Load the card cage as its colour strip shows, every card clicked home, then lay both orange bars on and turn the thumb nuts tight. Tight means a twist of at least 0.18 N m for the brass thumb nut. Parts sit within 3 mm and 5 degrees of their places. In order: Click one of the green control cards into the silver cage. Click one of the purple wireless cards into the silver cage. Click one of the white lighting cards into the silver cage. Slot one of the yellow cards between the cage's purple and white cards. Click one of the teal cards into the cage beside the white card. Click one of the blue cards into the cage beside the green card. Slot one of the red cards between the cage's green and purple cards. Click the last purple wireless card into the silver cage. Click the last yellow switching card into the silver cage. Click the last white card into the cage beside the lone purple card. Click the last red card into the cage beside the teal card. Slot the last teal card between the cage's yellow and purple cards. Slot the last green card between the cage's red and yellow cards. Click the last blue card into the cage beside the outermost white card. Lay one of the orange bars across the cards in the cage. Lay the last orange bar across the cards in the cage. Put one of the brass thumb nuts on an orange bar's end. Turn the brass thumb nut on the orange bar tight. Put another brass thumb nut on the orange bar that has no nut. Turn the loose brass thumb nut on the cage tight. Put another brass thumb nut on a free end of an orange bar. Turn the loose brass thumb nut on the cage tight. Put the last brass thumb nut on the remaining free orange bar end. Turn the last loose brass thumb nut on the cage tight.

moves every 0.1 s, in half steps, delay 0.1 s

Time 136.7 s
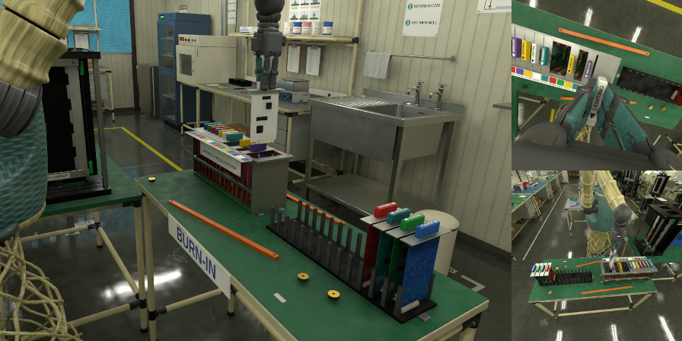C518 R509535561500600498554499416012e447424473

R499522498
R499544498
R500550500
R500542500
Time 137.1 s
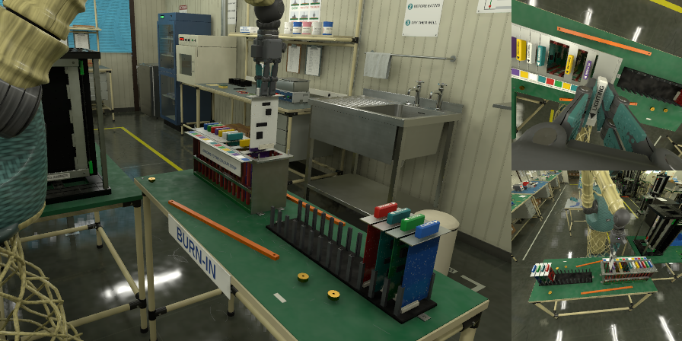C518 R509542561500600498554499416012e448425475

R498534501
R498526501
R500514500
hold
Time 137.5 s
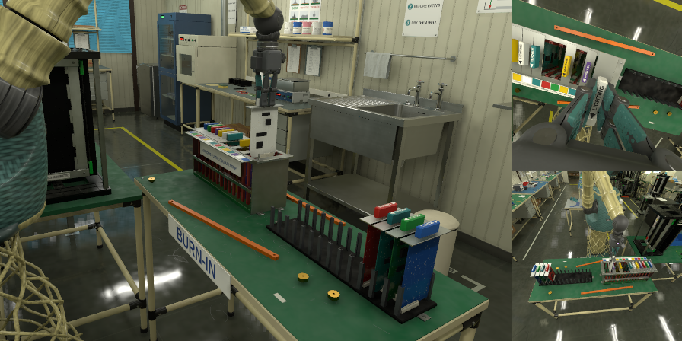C518 R509549561500600498554499416012e450427477

hold
hold
R498528501e516512502
R498560501e525522514
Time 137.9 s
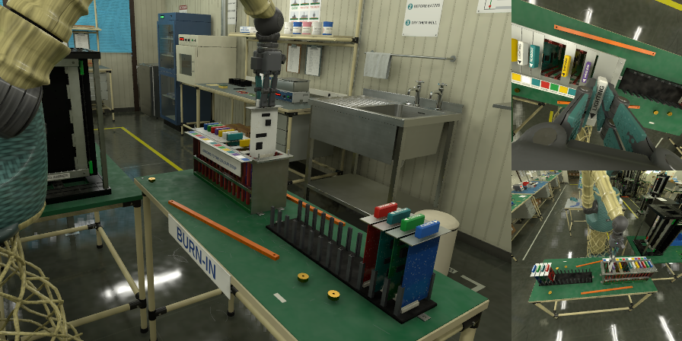C518 R509549561500600499554499416012e450428477

R503590501e527532526
R503600501e528538534
R498602501e529540536
R498592501e527538535
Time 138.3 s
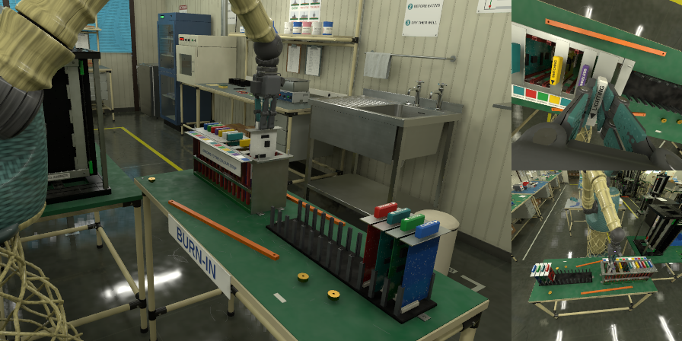C518 R510569561500600498554499416013e456434482

R500574500e520532529
R500554500e516526519
R500542500e512520515
R500536500e510518513
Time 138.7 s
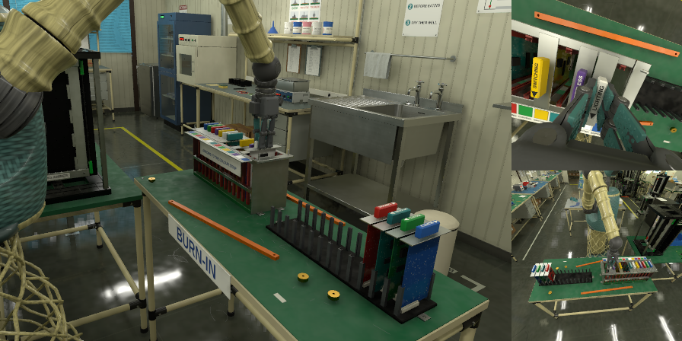C518 R509583560500600498554499416012e460441488

R500530500e509514512
R500528500e506514510
Re507512508
R503524501
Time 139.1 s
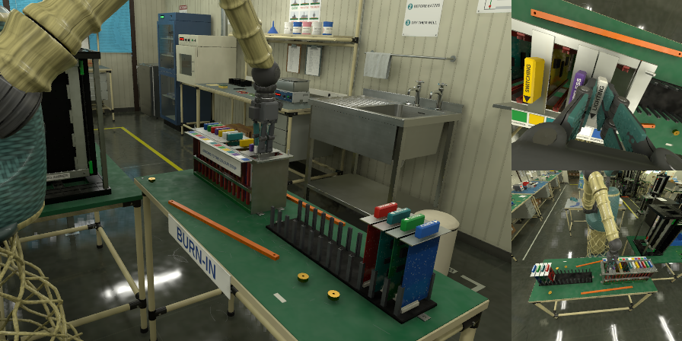C518 R509586560500600498554499416013e462443490

hold
hold
R503512501
R502504499
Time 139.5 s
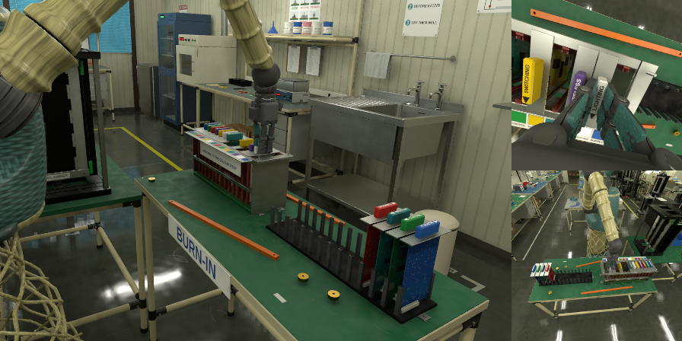C518 R509586561500600498554499416012e462443490

hold
R501504502501500502510
R501504502501500502505
hold
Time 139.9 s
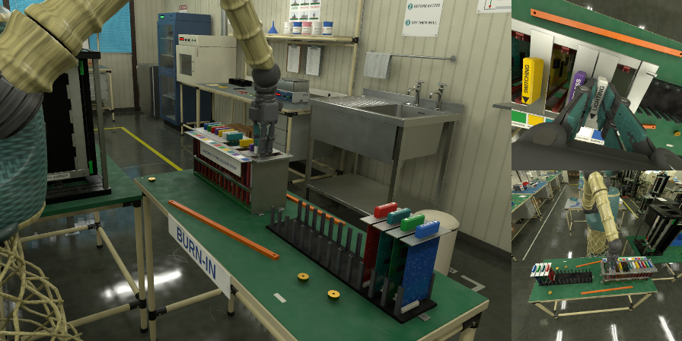C518 R509586560500600499554499416019e462443490

hold
R499498503
R499480503
R501458502
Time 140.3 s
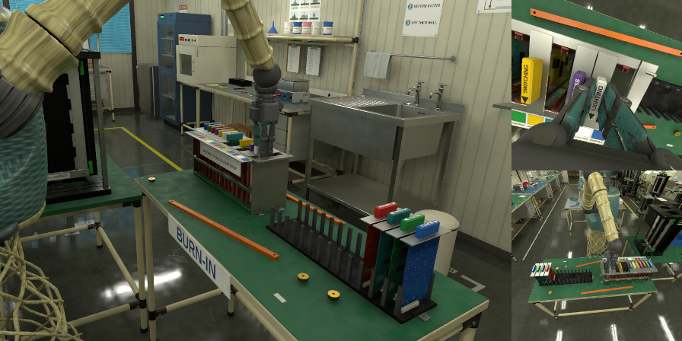C518 R509586560499600499554499416017e462443489

R501438497500502500500
R504434488500508500500
R518444465500528500500
R536460438498550501504
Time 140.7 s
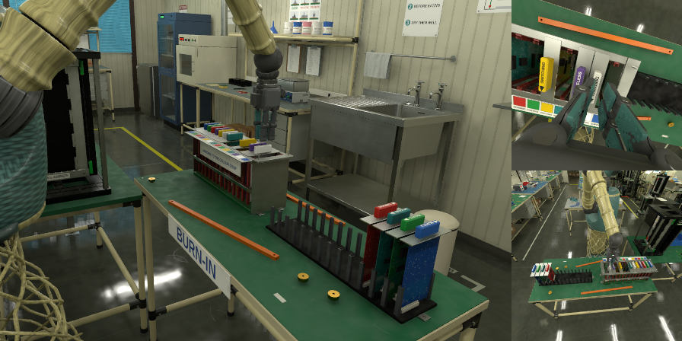C518 R510574559499600499550499414018e459438485

R549478416498568501500
R554492408500576500500
R556500403500578500500
R557500404498578501500
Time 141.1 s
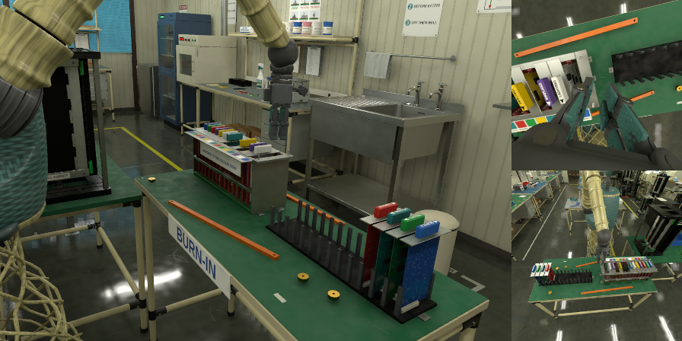C518 R521569541499600499501499400022e455432480

R557502404498578501500
R556502403498580501500
R555502405500578500500e505502491
R556502403499578498500e509504494
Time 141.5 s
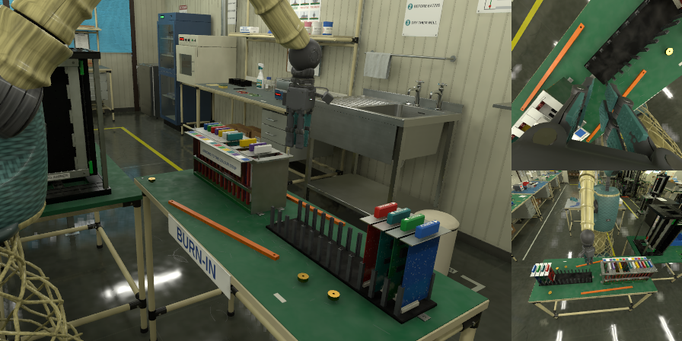C518 R533570520498600499445498417022e455431478

R556502403497578499500e511508500
R555502405498578501500e513512506
R555502405498578501500e516516507
R556500403497578499500e519518505
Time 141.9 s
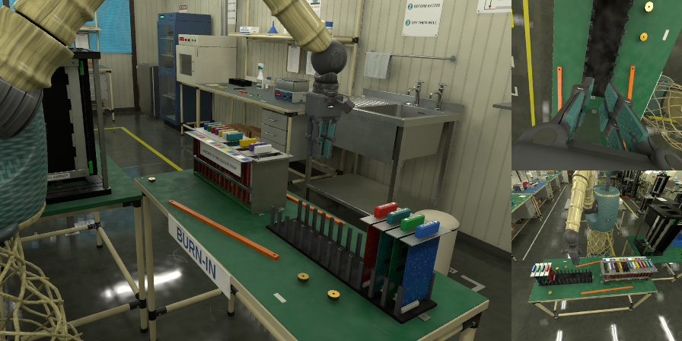C518 R544570501498600500411498455022e457432477

R556500403499580498500e522520506
R557502404499580498500e526524507
R557502404497578499500
R554502403497578499500
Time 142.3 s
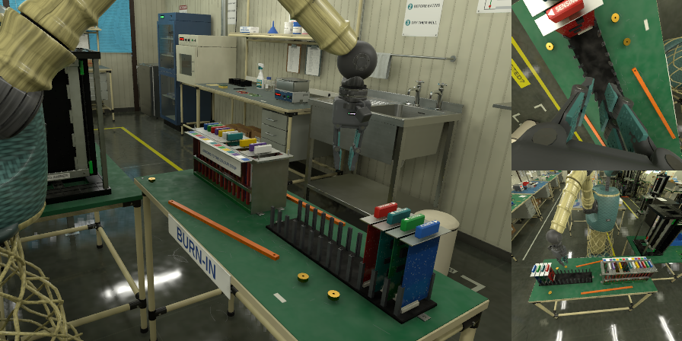C518 R558570478498600500402498520022e462437477

R555502405499576498500
R552506408499574498500
R546512420499566498500
R536520438497552499500
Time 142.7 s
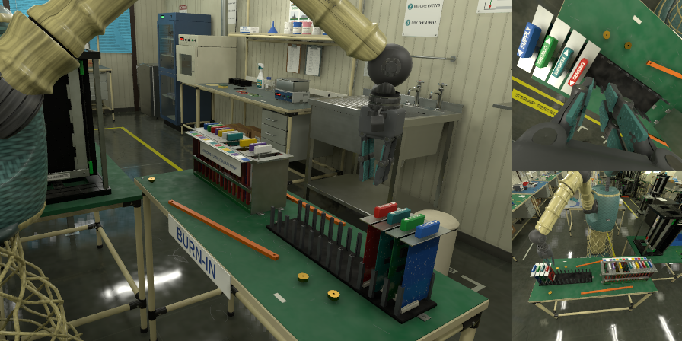C518 R569571458499600500428499570022e470444477

R521524461498532501500
R510522481500516500500
R503514492499506498500
R501506497499502498500
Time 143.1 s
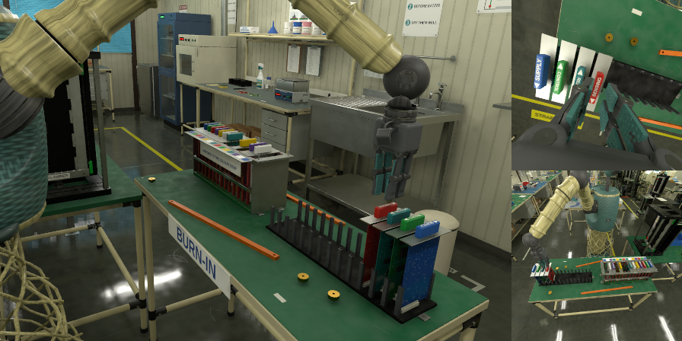C518 R574576450499600500445500583022e477451477

hold
hold
hold
R498524501
R499546503
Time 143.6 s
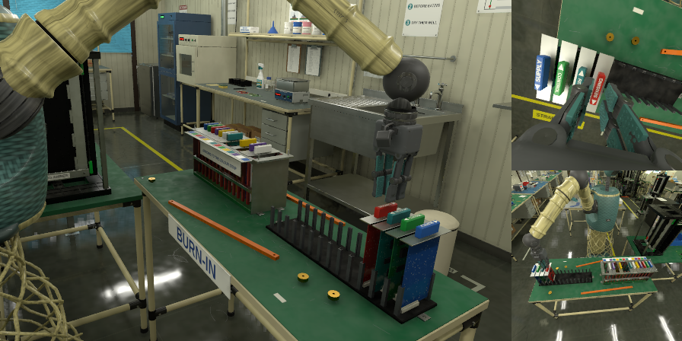C518 R574577450499600499446500584022e477452477

R499552503
R499540503
R498520501
R496504501500500500478
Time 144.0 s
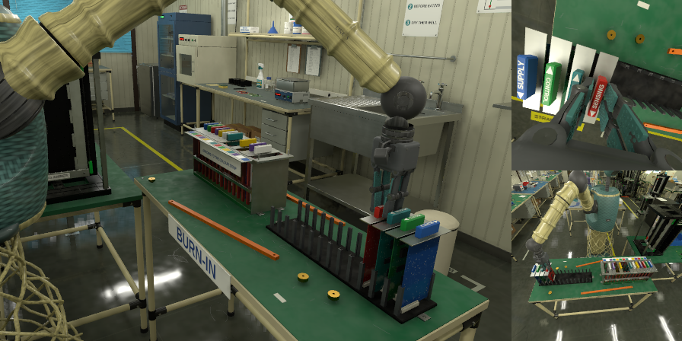C518 R574586450499600499445500584022e481456477

hold
R500500500
hold
R500498500
